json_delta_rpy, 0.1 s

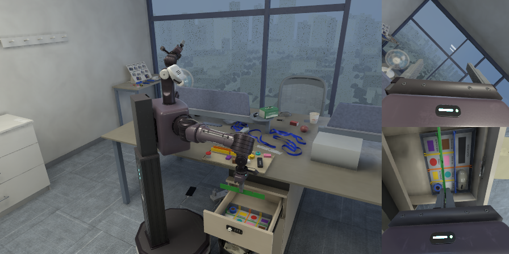R 364 -283 228, 1 -2 -100, -81 -59 1, 2. L 296 441 999, 56 77 30, 46 -60 65, 110. Base. Camera -390 -1376 1179, 35 86 -38, 92 -40 -5

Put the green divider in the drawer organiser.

{"right": {"position": {"x": 3.8, "y": -3.2, "z": -21.9}, "grip": 0.00}}
